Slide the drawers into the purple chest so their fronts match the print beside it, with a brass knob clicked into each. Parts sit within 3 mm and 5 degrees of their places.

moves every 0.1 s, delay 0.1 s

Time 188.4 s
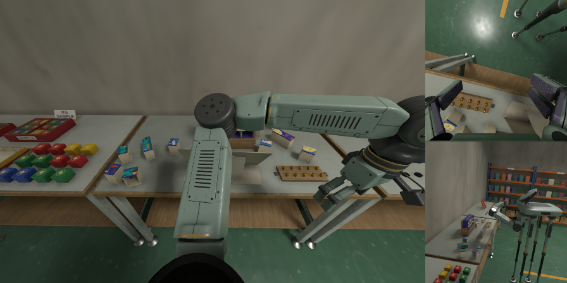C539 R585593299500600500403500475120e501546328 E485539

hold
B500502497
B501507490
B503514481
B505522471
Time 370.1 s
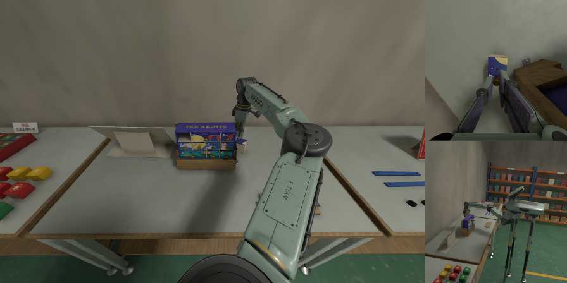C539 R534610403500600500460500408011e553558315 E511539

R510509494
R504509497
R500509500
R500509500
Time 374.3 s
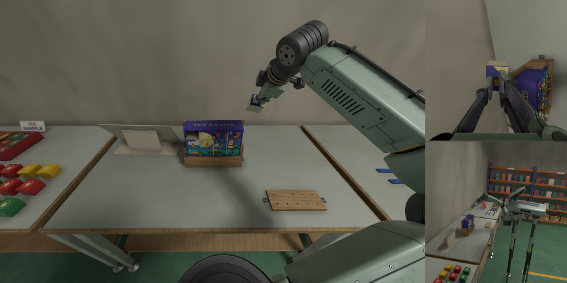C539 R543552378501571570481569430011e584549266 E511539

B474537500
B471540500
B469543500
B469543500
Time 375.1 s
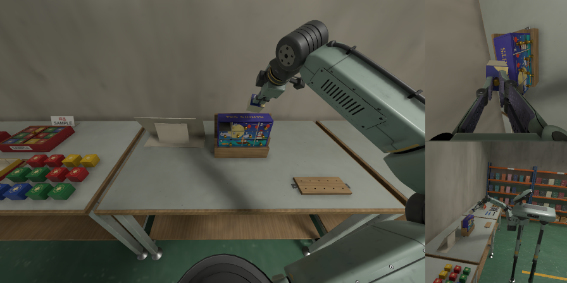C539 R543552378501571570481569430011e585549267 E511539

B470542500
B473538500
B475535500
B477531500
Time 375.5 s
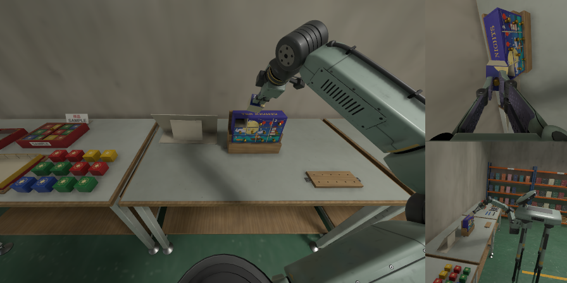C539 R543552378501571570481569430011e585549266 E511539

B480527500
B484522500
B488516500
B492510500
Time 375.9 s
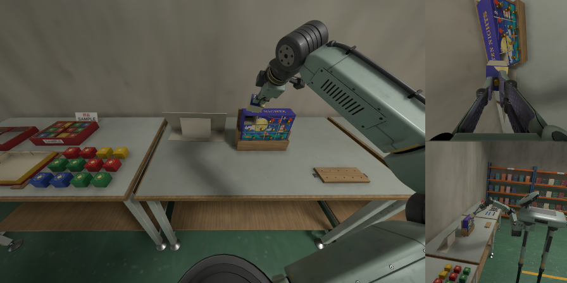C539 R543552378501571570481569430011e584549266 E511539

B496505500
hold
hold
hold
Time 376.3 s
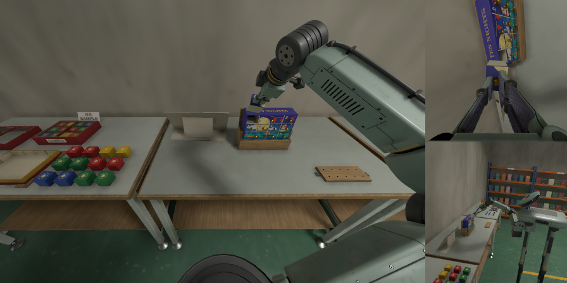C539 R543552378501571570481569430011e583549265 E511539

hold
hold
hold
R501506501504499499500
R502514502508498498500
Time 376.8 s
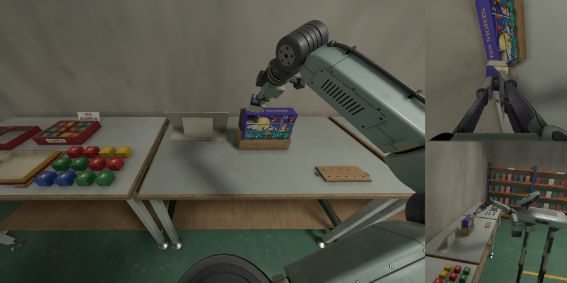C539 R543552378501571571482570431011e583549265 E511539

R506527501514498497500
R508539499519497496500e518548469
R509547492523496495500
R509549485523496495500
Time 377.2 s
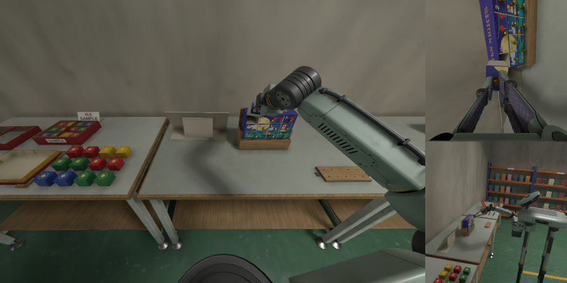C539 R546564378502554584488584447011e588562258 E511539

R508548481523497495500
R507546481522498494500
R505539490522498494500
R504530500522499494500
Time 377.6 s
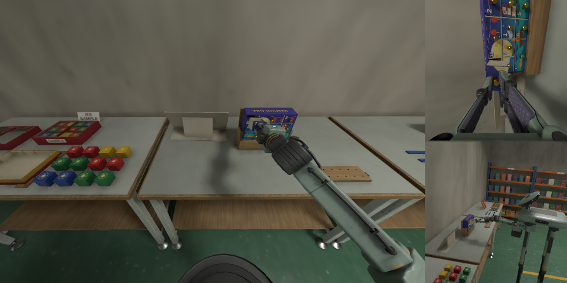C539 R548584371501524597497597476011e589596239 E511539

R502518507517499495500
R501507509511500496500
R500501506506500498500
hold
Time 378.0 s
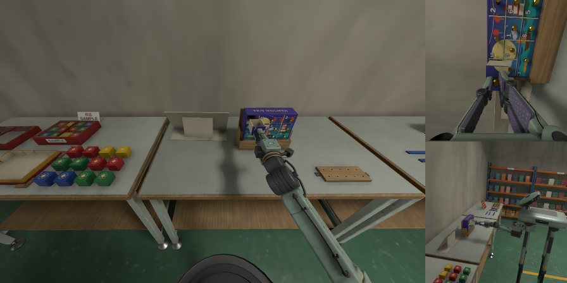C539 R549590374501502600503600498011e580623235 E511539

hold
hold
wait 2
R501500501
R501499501
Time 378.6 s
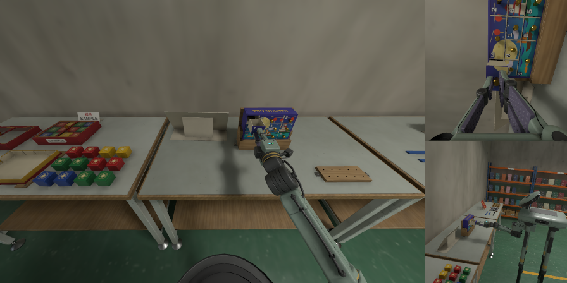C539 R549590374501501600503600499011e579625235 E511539

hold
hold
hold
R499500505501501499500
R497501511
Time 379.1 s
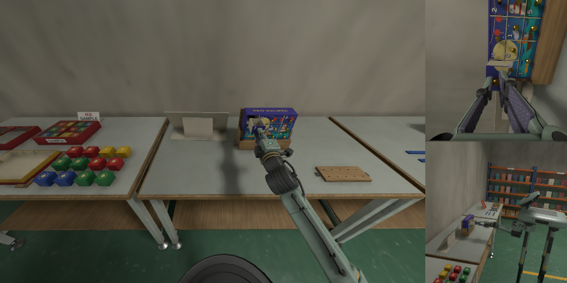C539 R549590374501501600504600499011e579624235 E511539

R497501514
R498500513
R500500511
R500500509
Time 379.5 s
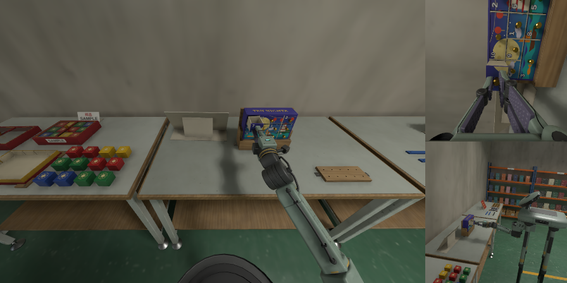C539 R549590380502500600504600500011e579626242 E511539

R500500505
hold
hold
R501500509
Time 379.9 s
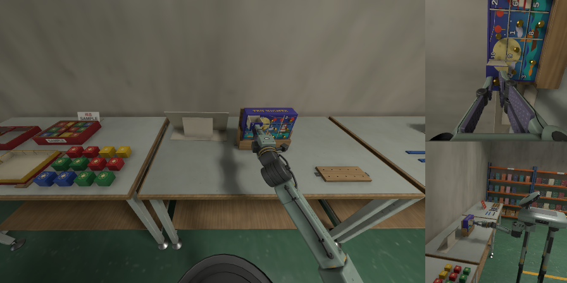C539 R549590381502500600504600500011e579626243 E511539

R501500518
R500500525
R500500527
R500500526
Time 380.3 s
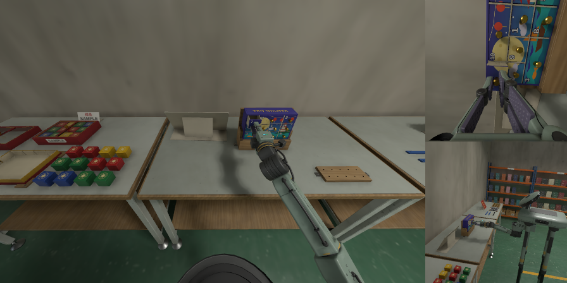C539 R549590389501500600504600500011e579625249 E511539

R500500522
R500500517
R500500512
R500500507
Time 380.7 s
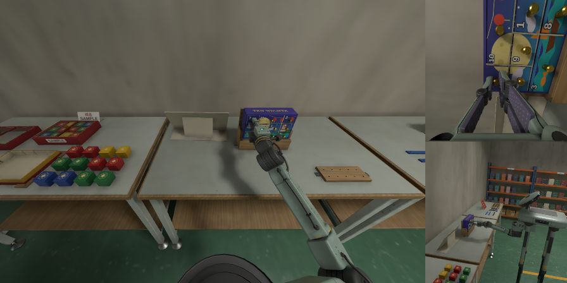C539 R549590397502500600504600500011e579624258 E511539

hold
hold
R500500500500501500515
R500500499
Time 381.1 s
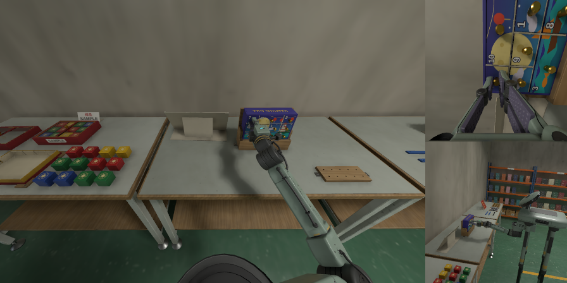C539 R549590398502500600504600500011e579624259 E511539

hold
hold
hold
hold
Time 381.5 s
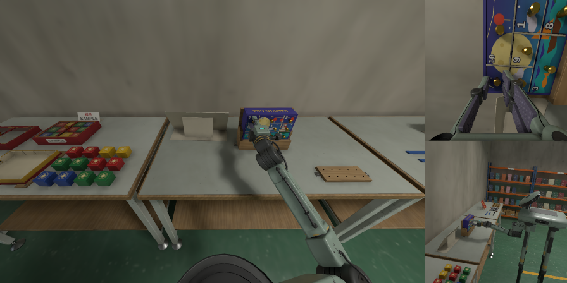C539 R549590398502500600504600500026e579624259 E511539

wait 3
R500500491
R499499482500499501500
R496494478499499505500
R490488482497500511500
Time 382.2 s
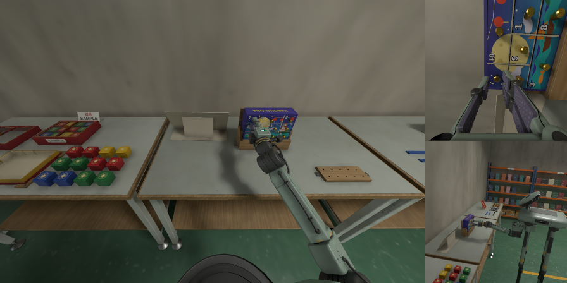C539 R549590393502500600503600500026e579625256 E511539

R480481490494500521500
R472476499491501531500e499492533
R466476506488502538500e495489548
R464480509486504542500e490487557
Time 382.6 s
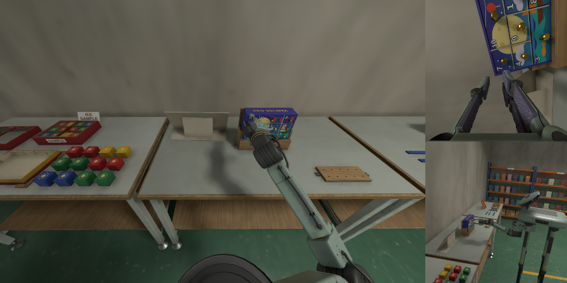C539 R540582390501510599470595491026e579623260 E511539

R463484512485507543500e485485560
R463487513484509542500e480483561
R461490513484512540500e475481560
R460493514483514541500e469481559
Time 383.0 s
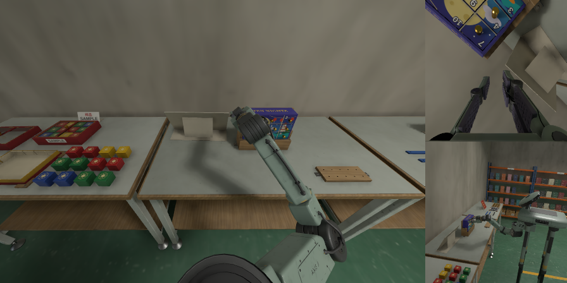C539 R525575395498531595420557479026e574617284 E511539

R460495515483517540500e465480555
R461498515483520539500e461481551
R460500515483523537500
R461502515484526536500
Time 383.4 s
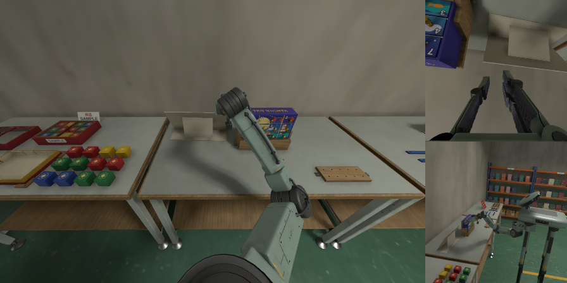C539 R508574401497552585400501496026e560609307 E511539

R462503516484528534500
R462505517484530533500
R462507518484532532500e448483529
R463509519485535530500e448483524
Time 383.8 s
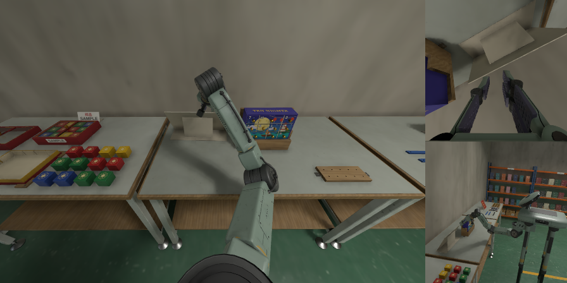C539 R493575408499570572417460538026e539603324 E511539

R465510521486537529500e449482520
R468512522487537527500
R475514521489535523500
R482514519492532519500
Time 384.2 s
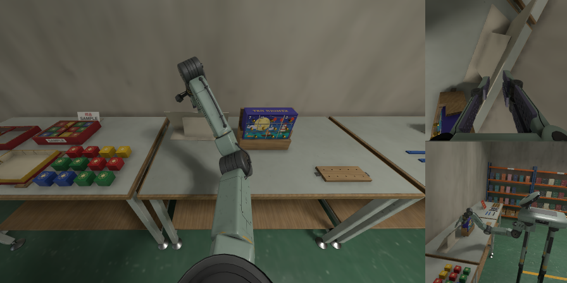C539 R478581418501584554474448582026e514594333 E511539

R491512514496525514500
R498509509499516509500
R501505505
hold
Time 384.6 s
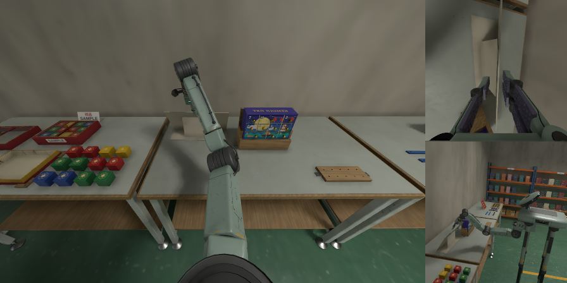C539 R475585422502587549503451587026e507593334 E511539

R500500500501500500500
R500500500
hold
R500501501
R500505505
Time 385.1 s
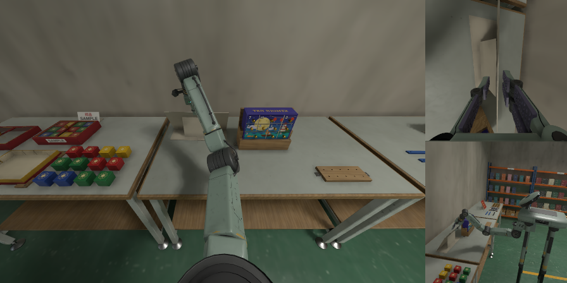C539 R475585422502587550504450587026e507593334 E511539

R501511511
R501518514
R501521513
R500519511
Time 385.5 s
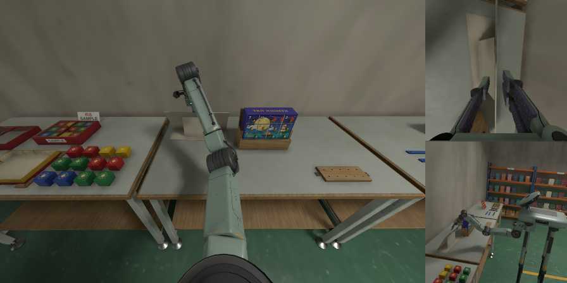C539 R475589426502587550503450587026e507594334 E511539

R500515509
R500509505
R500505502
R500502501
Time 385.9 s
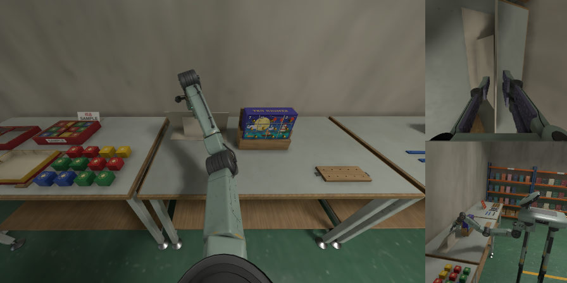C539 R476595429502587550503450587026e506596334 E511539

hold
hold
R500499500500501500474
hold
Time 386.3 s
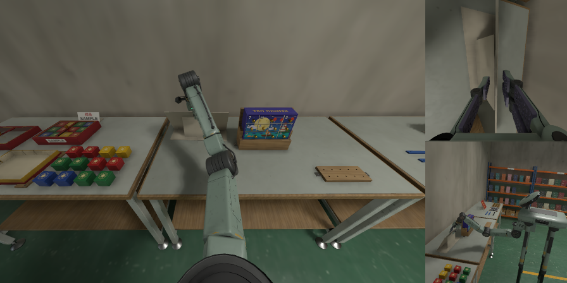C539 R476596430502587550504450586026e506597334 E511539

R500500500500500500500
hold
hold
hold
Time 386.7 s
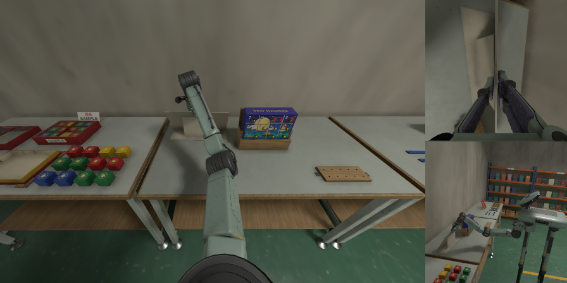C539 R476596430502587550504450587003e506597334 E511539

hold
hold
hold
hold
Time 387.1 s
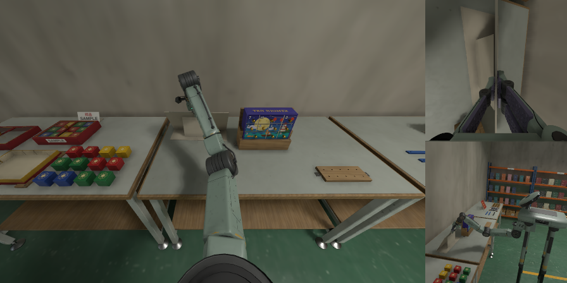C539 R476596430502587550504450586003e506597334 E511539

R500496500
R500491500
R500485500
R500482500
R500484500e502486502
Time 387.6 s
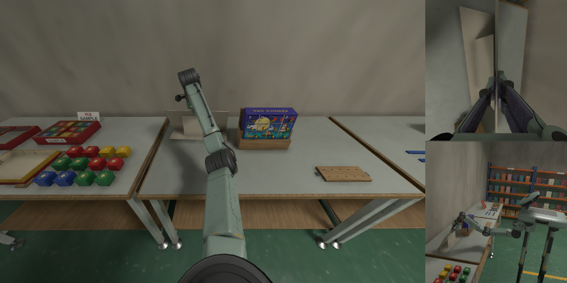C539 R476593430502587549504451587003e506594334 E511539

R500488499e502489502
R501492499
hold
hold
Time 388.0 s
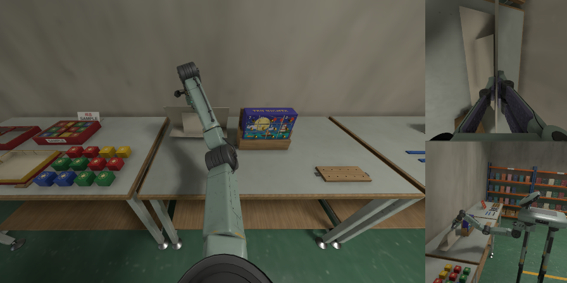C539 R476588429502587550504450587003e506590335 E511539

hold
R500493500
R499485499
R499473492
R499467483
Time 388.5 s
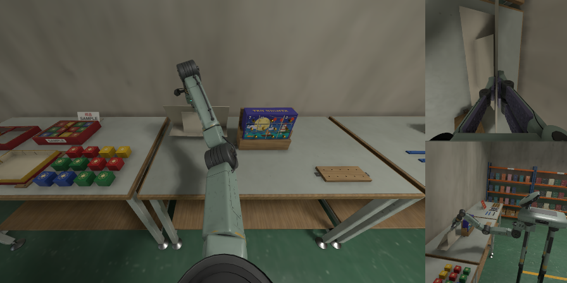C539 R476586429502587549504451587003e505588335 E511539

R499469471
R500476461501500500500e523500498
R500485455e547491495
R501491453e559481491
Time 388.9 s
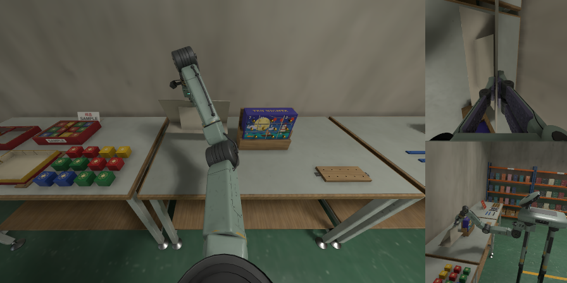C539 R475575419502586550504450586003e509586335 E511539

R502495450e556477488
R502497451e545481487
R504497452e541481485
R506498453e536484485
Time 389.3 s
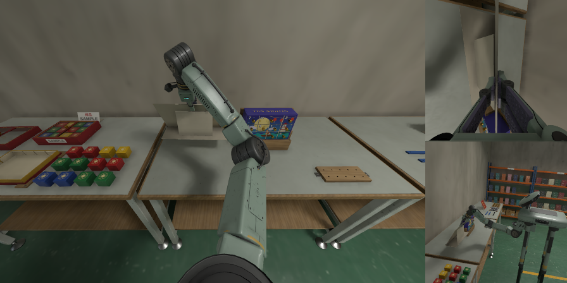C539 R475572399502586551504449586003e530579330 E511539

R510498459e533484484
R513499465e530487484
R513500477e524490486
R510499486e517490489
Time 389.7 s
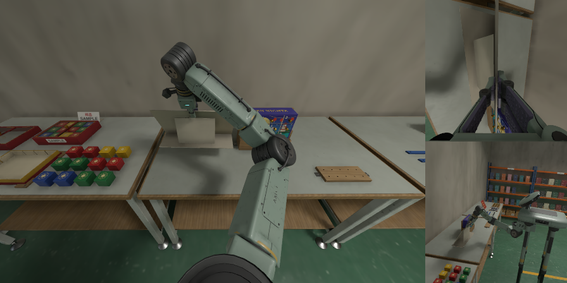C539 R478571382502586551504449586003e544573324 E511539

R505499494
hold
hold
hold
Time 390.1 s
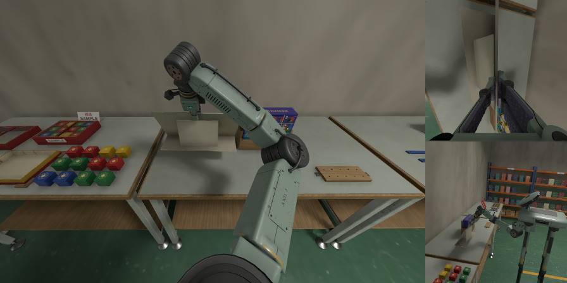C539 R481571379502587550504450586003e548570321 E511539

R505499496e508494494
R512498490e518487486
R521496479e530480475
R527494471e537477466
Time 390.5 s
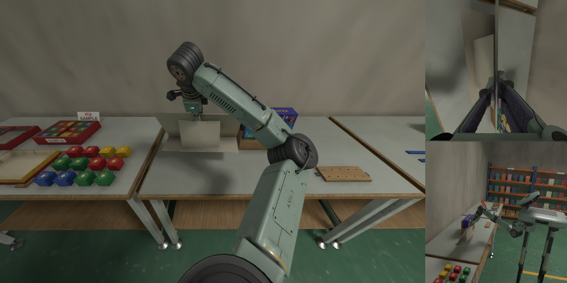C539 R484570376502586550504450586003e551568318 E511539

R532495467e540474457
R534497466e541472448
R538500468e539471440
R541502472e535483442
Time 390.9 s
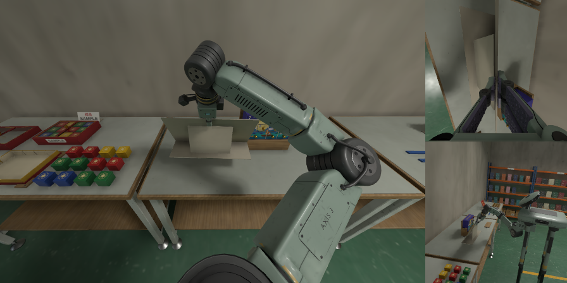C539 R497569363502586550504450586003e567558302 E511539

R543505478e530502452
R544508482e526508454
R547510487e522508453
R547511491e519514458
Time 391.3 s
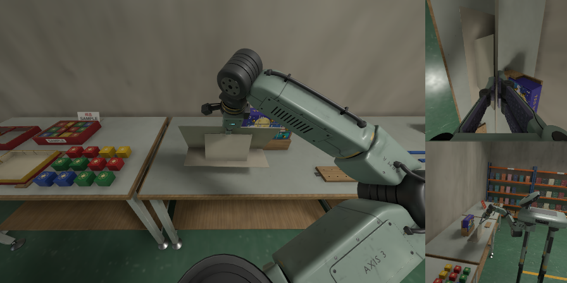C539 R514572354502586550504450586003e580557280 E511539

R547512495e516521465
R547513498e513524470
R547513498e510524473
R546513498e508523474
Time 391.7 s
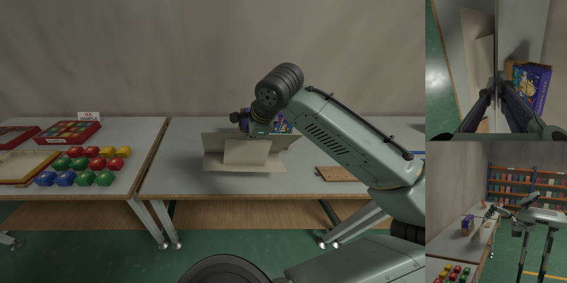C539 R534577352502586550503450586003e587565264 E511539

R547513496e507524473
R546513493e505522473
R539512488e504521472
R529513486e502517475
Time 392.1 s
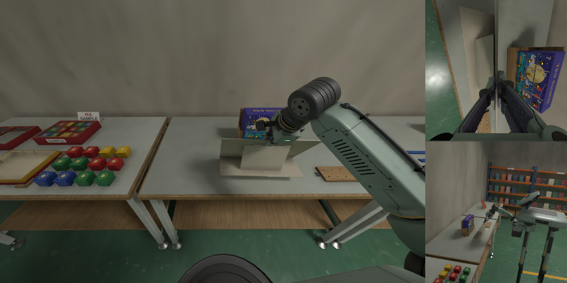C539 R553583350502587550504450586003e590575253 E511539

R516512489
R508511494
hold
hold
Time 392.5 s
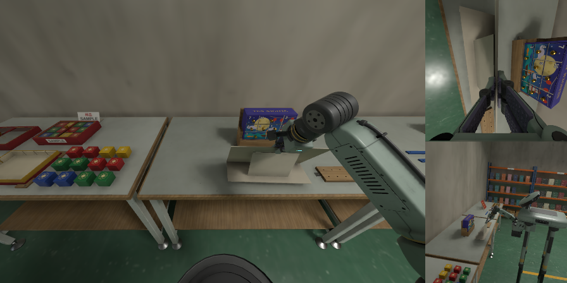C539 R559589346502586550504450586003e591581245 E511539

R499499500
hold
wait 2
R500505500
R500510499
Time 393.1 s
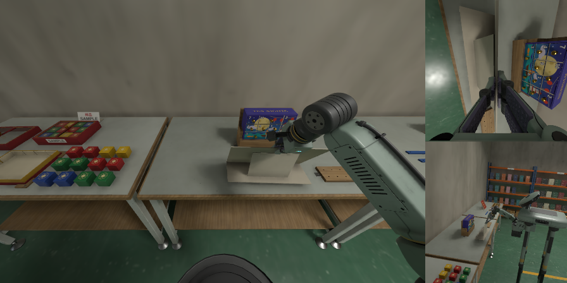C539 R559589346502586550504450586003e591582245 E511539

R500513499
R500511500
R500509500
R500506500
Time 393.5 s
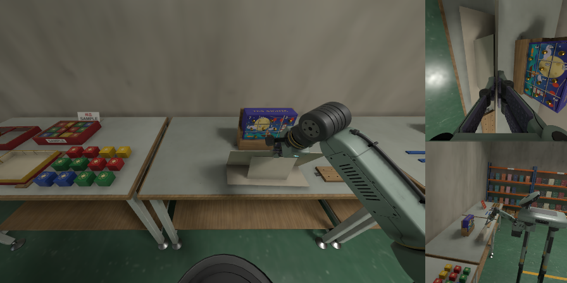C539 R559594346502586550504450586003e591585244 E511539

R500504499
R500503499500500500500
hold
hold
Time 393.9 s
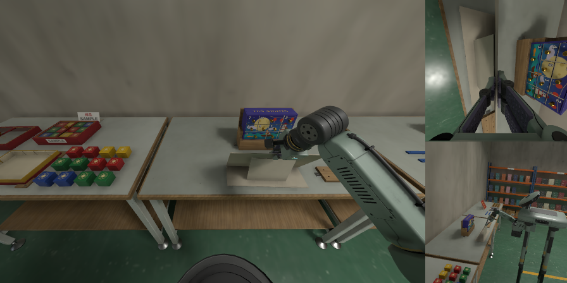C539 R559596346502587550504450586003e591587244 E511539

hold
R500500500500500500520
hold
hold
hold
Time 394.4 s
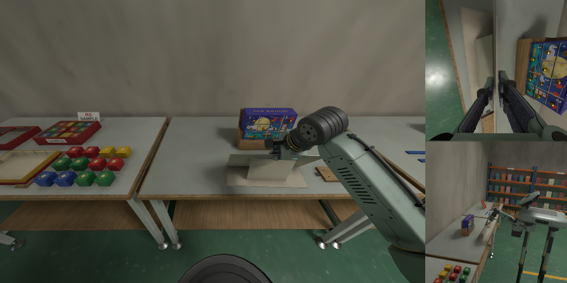C539 R559596346503586550504450586013e591587243 E511539

hold
hold
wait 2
R500493496
R500484491500500500524
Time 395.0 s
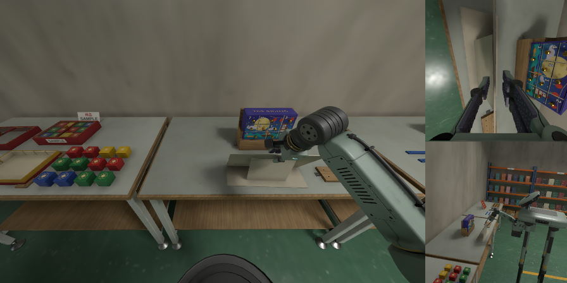C539 R559596346502586550504450586026e591587243 E511539

R500476486e500483493
R499472484
R499468482
R499468482
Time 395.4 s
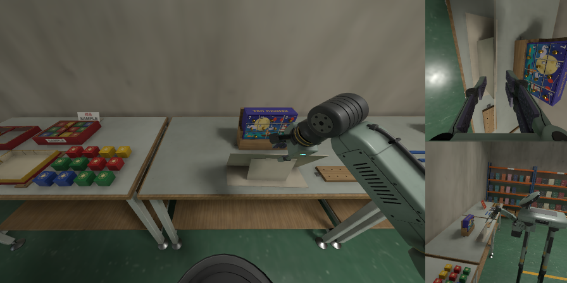C539 R559585340503586550504450586043e591581241 E511539

R500474485
R499484490
R499492496
hold
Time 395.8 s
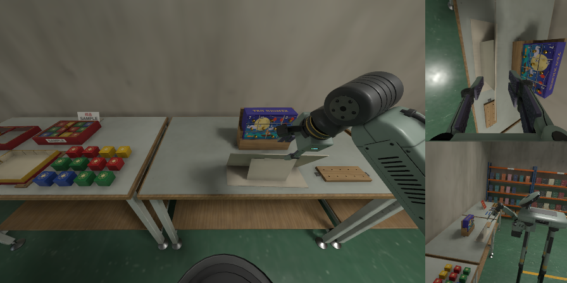C539 R558576334503586550504450586050e590576239 E511539

hold
hold
hold
hold
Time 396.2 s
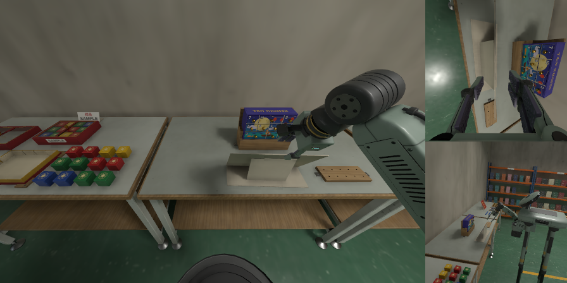C539 R558575334502586550504450586050e590575239 E511539

hold
hold
hold
hold
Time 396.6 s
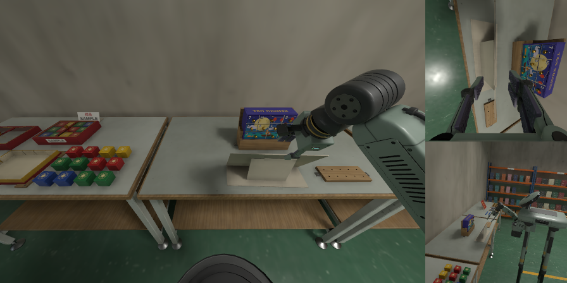C539 R558575334502586550504450586050e590575239 E511539

done
